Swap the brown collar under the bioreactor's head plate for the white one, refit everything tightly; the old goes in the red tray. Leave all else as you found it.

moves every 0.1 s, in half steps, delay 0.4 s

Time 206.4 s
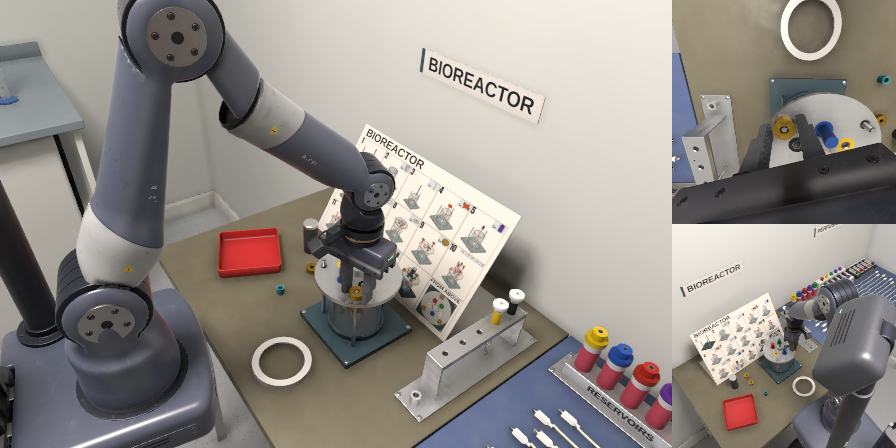C536 R513652412500600500434500575032e458533390

hold
hold
hold
hold
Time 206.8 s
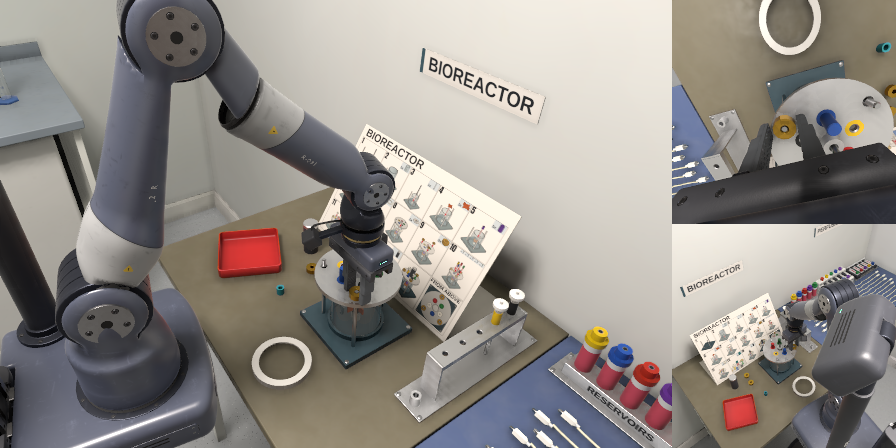C536 R513652412500600500442500582029e458533390

hold
R500500498500454500500
R500500498500408500500
R500500498500392500500
R500500498500392500500
R500500498502392500500
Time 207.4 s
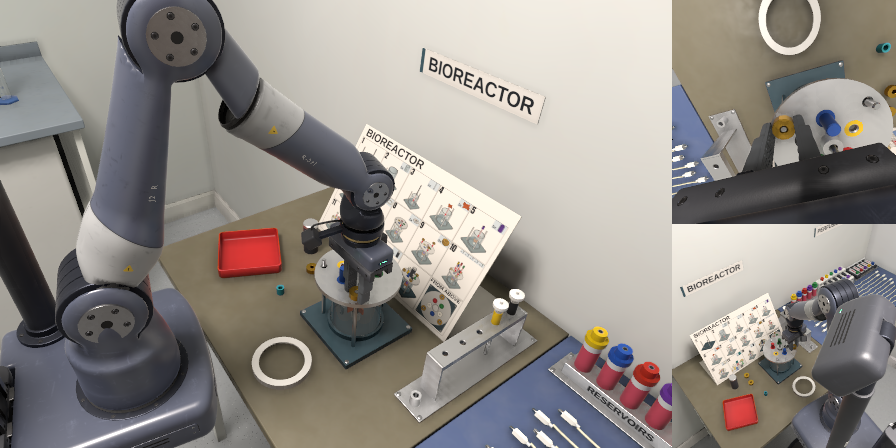C536 R513652412500600500439500579026e458533390

R500500498502392500500
R500500498500392500500
R500500498500390500500
R500500498502392500500
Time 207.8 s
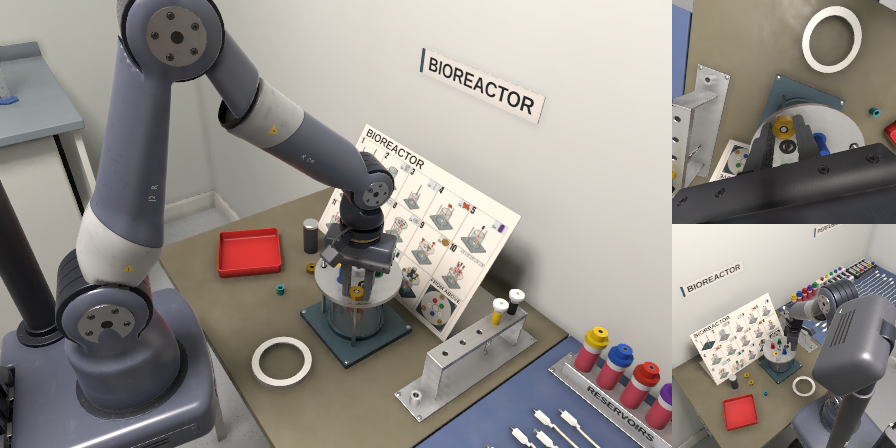C536 R513652412500600500401500511026e458533390

R502500498502392500500
R502500498500392500500
R502500498500390500500
R502500498502392500500
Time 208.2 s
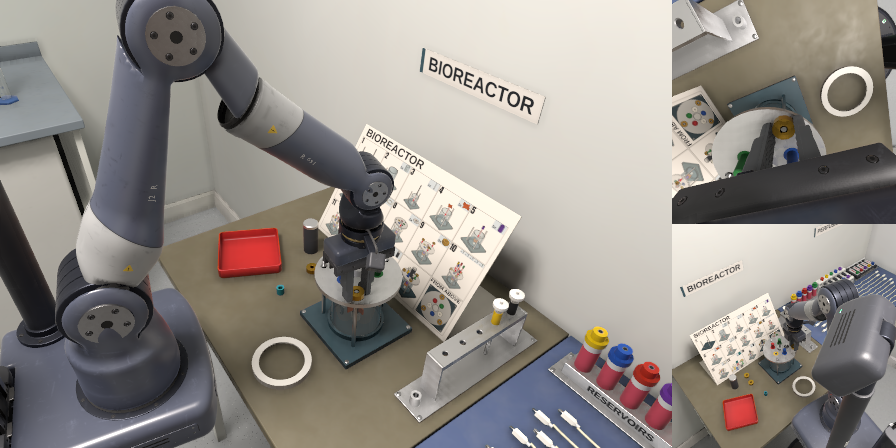C536 R513652412500600500418500443026e458533390

R502500498502392500500
R502500498502390500500
R502500500502390500500
R502500500502392502500
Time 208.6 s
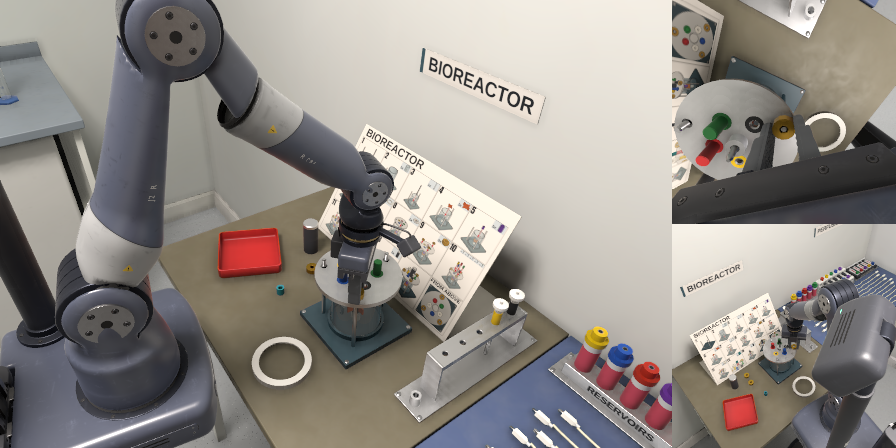C536 R513652412500600500495500400026e458533390

R502500500502392502500
R502500500502392500500
R500500500502392500500
R500500500502390502500
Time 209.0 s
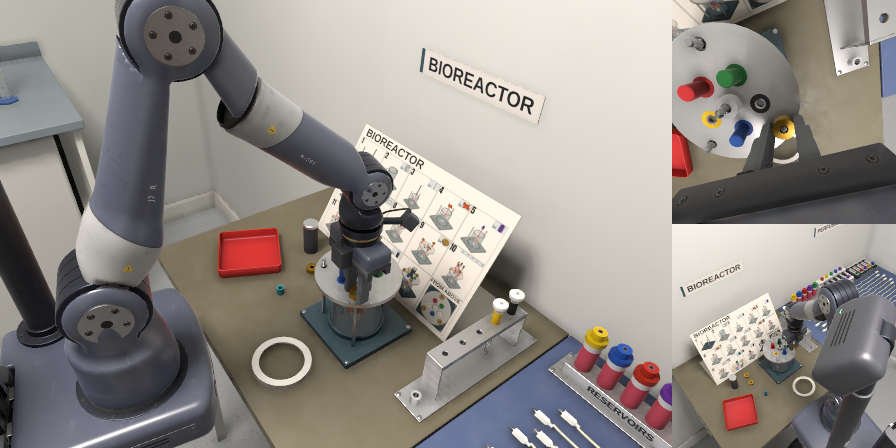C536 R513652412501600500562499421026e458533390

R500500500502392502500
R500500500500390500500
R500500500500398500510
R500502500500438500507
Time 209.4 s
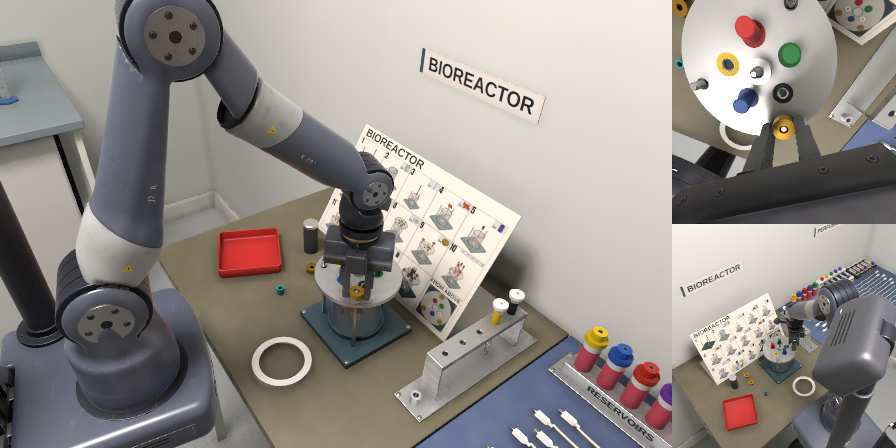C536 R513652412500600500600500491026e458533390

R500502498500476500500
hold
hold
hold
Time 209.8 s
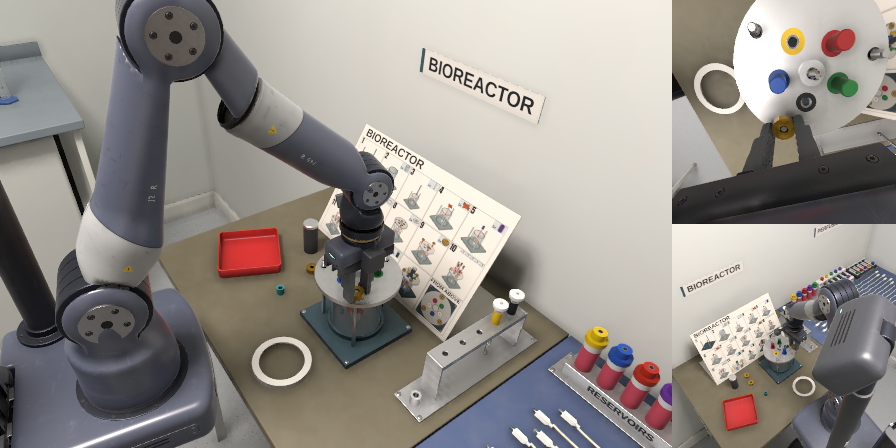C536 R513652412500600500576500565028e458533390

R498498500500546500500
R498498500500592500500
R500498498500608500500
R500500498500608500500
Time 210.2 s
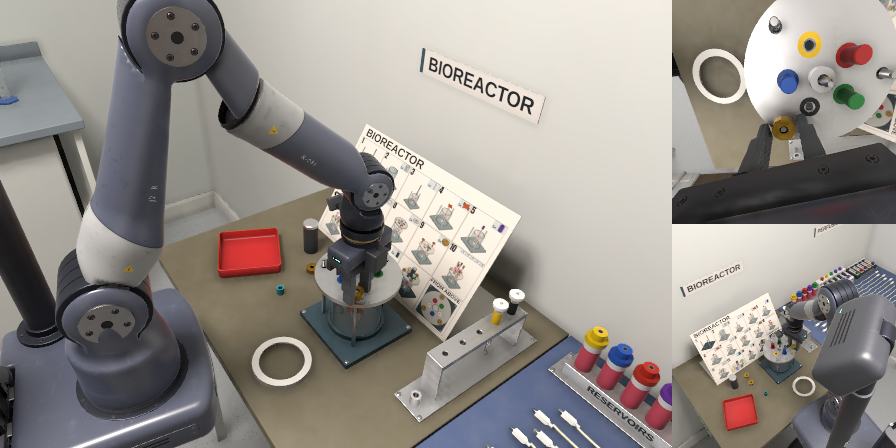C536 R513652412500600500569500572033e458533390

R500500498500608500500
R500500500500610500500
R500498500500610500500
R500498498500608500500
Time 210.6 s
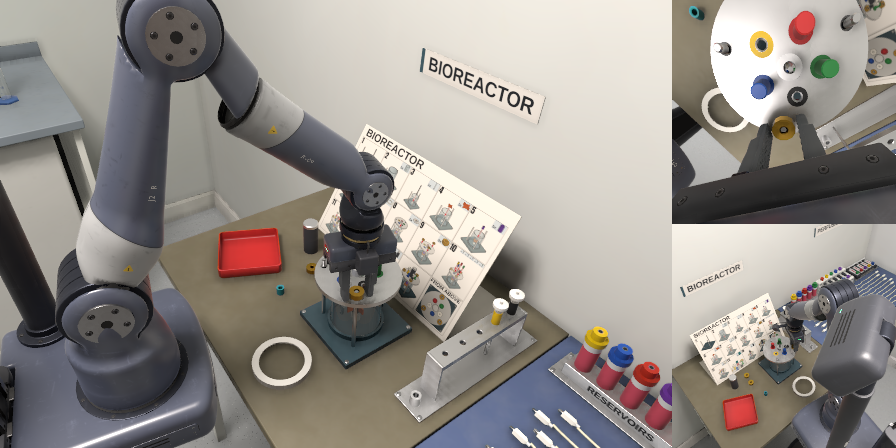C536 R513652412500600500600500507033e458533390

R498500498500608500500
R498500498500608500500
R500500500500608500500
R500498498500610500500
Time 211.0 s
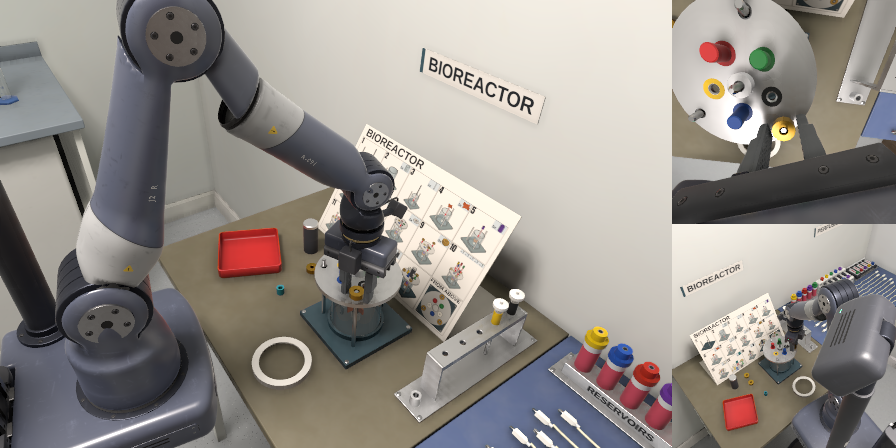C536 R513652412500600500580500440033e458533390

R500500498500610500500
R500500498500610500500
R500500500500610502500
R500498500500608500500
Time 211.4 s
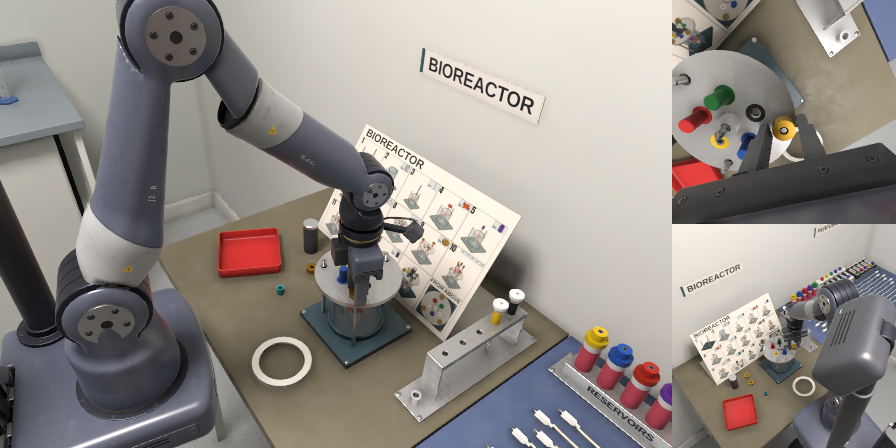C536 R513652412501600500512500401033e458533390

R498498498498608500500
R498498498500608500500
R500500498500608500500
R500500498500608500500
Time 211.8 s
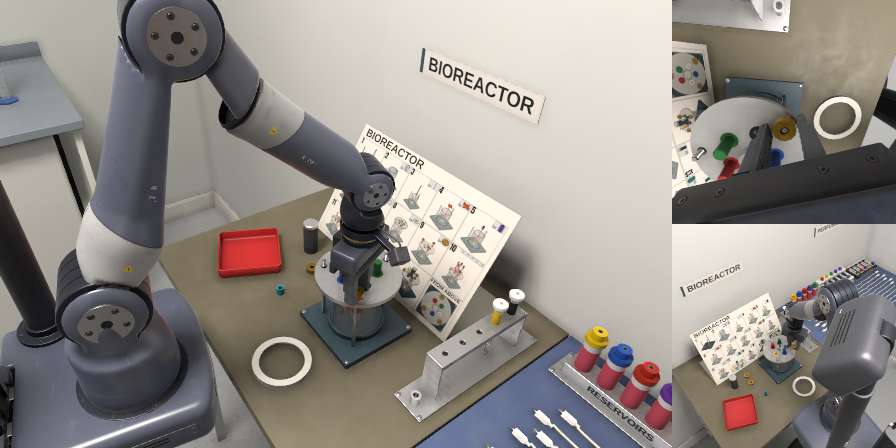C536 R513652412500600500435500424033e458533390

R500500500500608500500
R498500500500610500500
R500500498498610500500
R500498498498600500500
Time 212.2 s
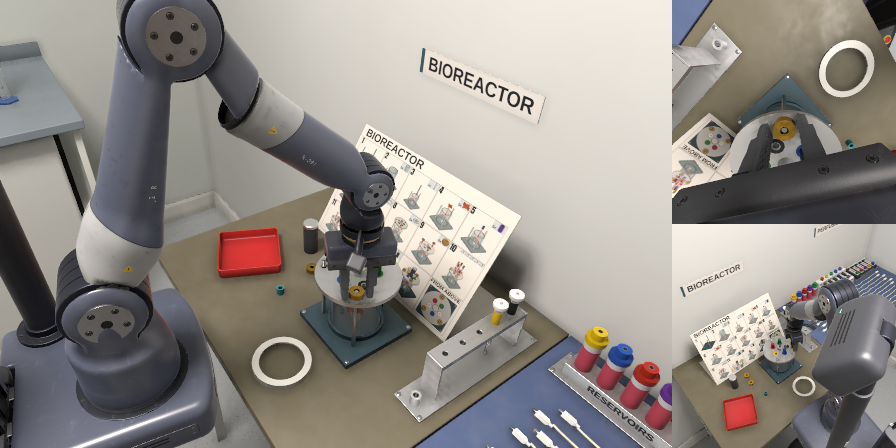C536 R513652412500600500400500495033e458533390

R500498498500562500500
R498498500500524500500
hold
R500500498500498500467
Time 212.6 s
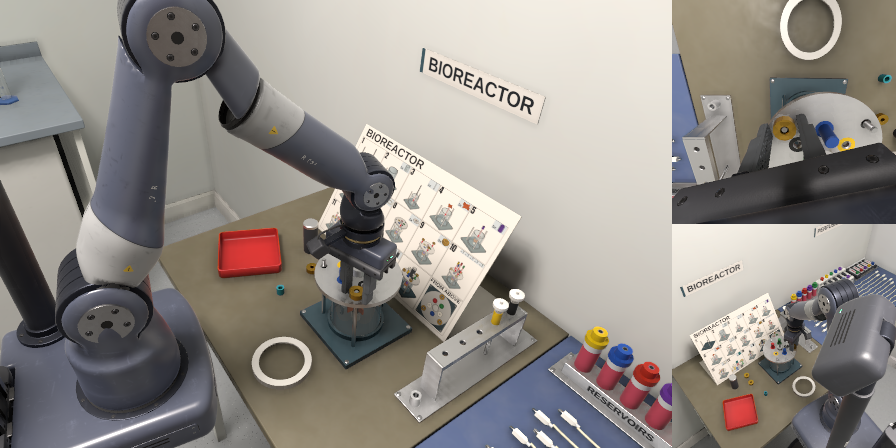C536 R513652412500600500434500575033e458533390

R500500498
hold
hold
hold
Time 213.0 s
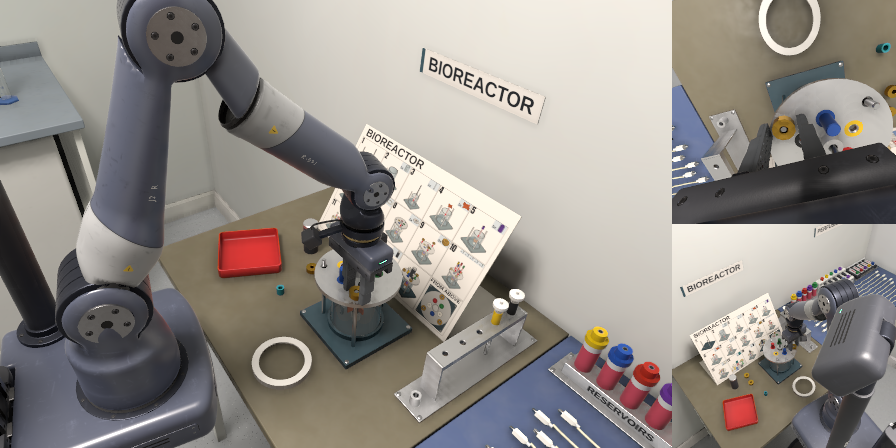C536 R513652412500600500442500581028e458533390

hold
R500500498500456500500
R500500498500410500500
R500500498502392500500
R500500498502392500500
R500500498502392500500
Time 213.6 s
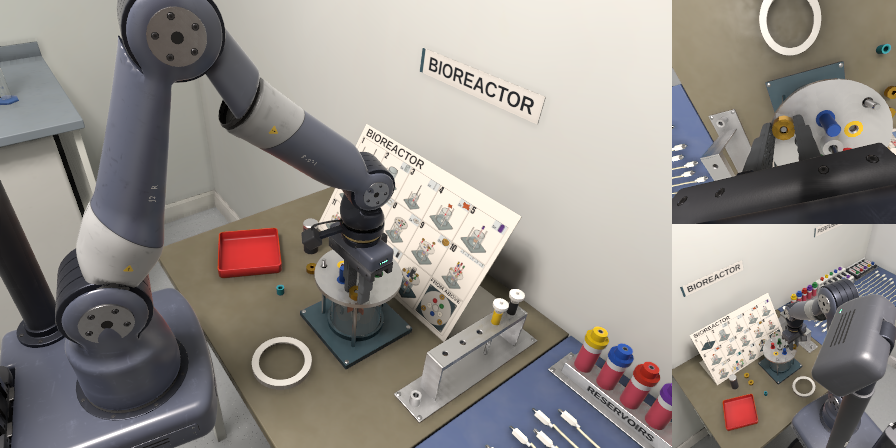C536 R513652412500600500439500579026e458533390

R500500498502392500500
R500500498500392500500
R500500498500390500500
R500500498502390500500
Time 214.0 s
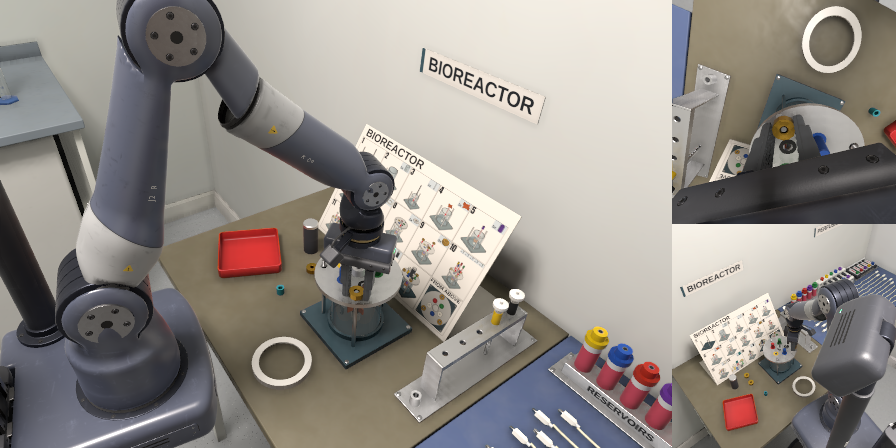C536 R513652412500600500402500521026e458533390

R500500498502392500500
R502500498500392500500
R502500498502392500500
R502500498502392500500
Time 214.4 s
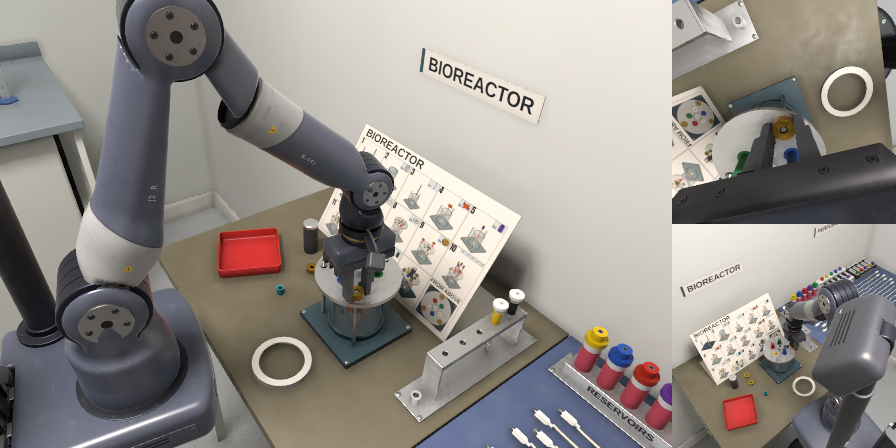C536 R513652412500600500418500443026e458533390

R502500498502390500500
R502500498502390500500
R502500498502390500500
R500500500502390500500
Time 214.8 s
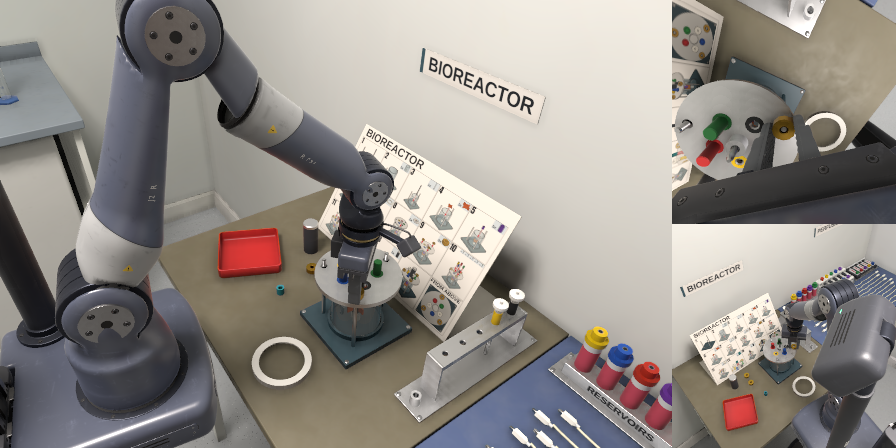C536 R513652412500600500494500400026e458533390

R500500500502392502500
R500500500502392502500
R500500500502392502500
R500502500500392500500
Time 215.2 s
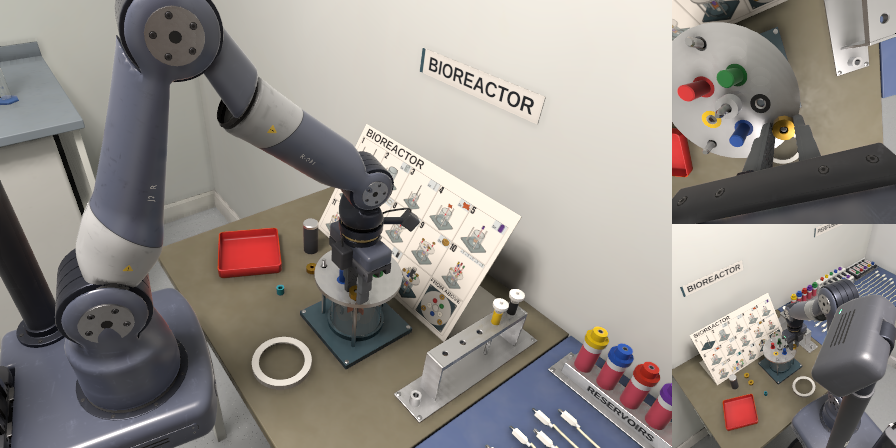C536 R513652412501600500569499428026e458533390

R500502500500390500500
R500502500500390502500
R500502500500398502510
R500502498500438502507
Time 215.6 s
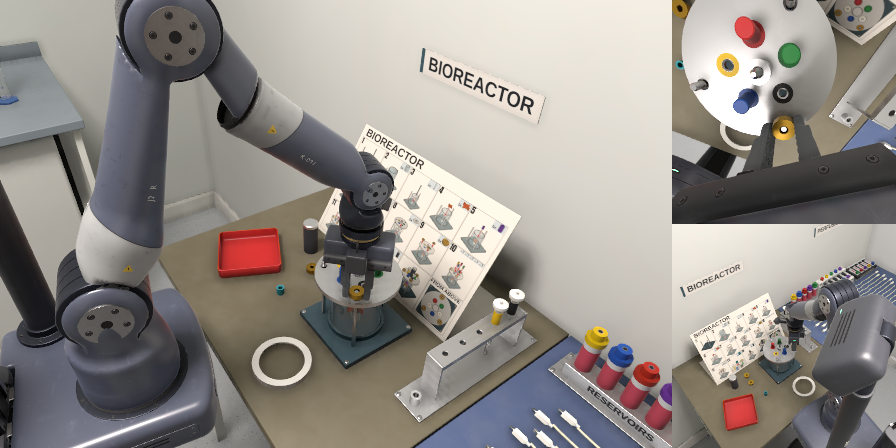C536 R513652412500600500600500490026e458533390

R500500498500478500500
hold
hold
hold
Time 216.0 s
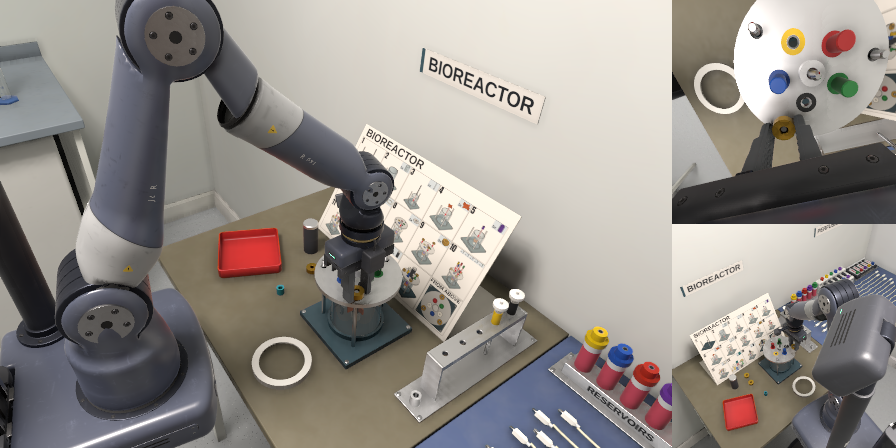C536 R513652412500600500572500569036e458534390

R500500498500546500500
R500500498500592500500
R498498500500608500500
R498498500500608500500
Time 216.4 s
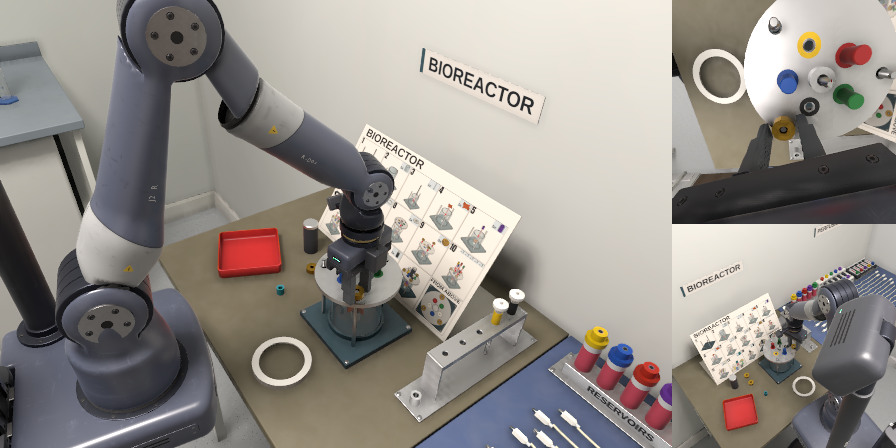C536 R513652412500600500569500572033e458533390

R500500498500608500500
R500500498500610500500
R500500498500608500500
R500498500500608500500
